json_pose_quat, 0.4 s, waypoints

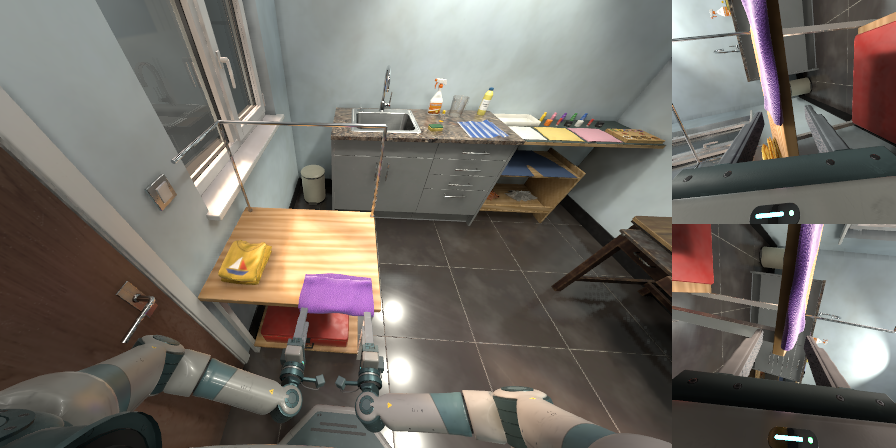R 458 -81 805, 97 0 -24, 24 0 97, 70. L 459 144 804, 97 -1 -24, -24 0 -97, 69. Base. Head 4 45. Camera 135 6 1628, 70 5 -71, 7 -100 0
{"right": {"position": [0.458, -0.081, 0.805], "rotation": [0.435, 0.558, 0.556, 0.436], "gripper": 0.070}, "left": {"position": [0.459, 0.144, 0.804], "rotation": [0.435, -0.555, 0.560, -0.436], "gripper": 0.069}, "base": [0.000, 0.000, 0.000], "head": [0.071, 0.785]}

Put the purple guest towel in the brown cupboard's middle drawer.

{"right": {"position": [0.494, -0.081, 0.802], "rotation": [0.436, 0.557, 0.556, 0.437]}, "left": {"position": [0.494, 0.144, 0.800], "rotation": [0.436, -0.557, 0.557, -0.434]}, "head": [0.071, 0.787]}
